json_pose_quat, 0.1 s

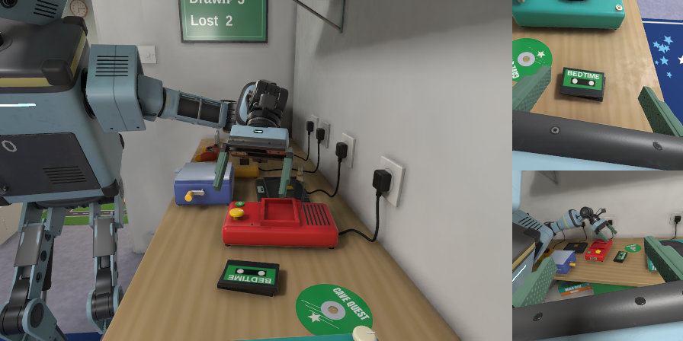R 442 -90 424, -9 99 -7, 99 10 8, 110. L 439 508 166, 66 -34 -67, -44 -90 2, 110. Camera 912 408 366, -92 22 -33, 23 97 0
{"right": {"position": [0.442, -0.090, 0.424], "rotation": [0.485, -0.470, -0.560, -0.479], "gripper": 0.110}, "left": {"position": [0.439, 0.508, 0.166], "rotation": [0.102, 0.891, -0.201, 0.393], "gripper": 0.110}}

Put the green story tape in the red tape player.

{"left": {"position": [0.449, 0.516, 0.124], "rotation": [0.073, 0.922, -0.190, 0.330]}}
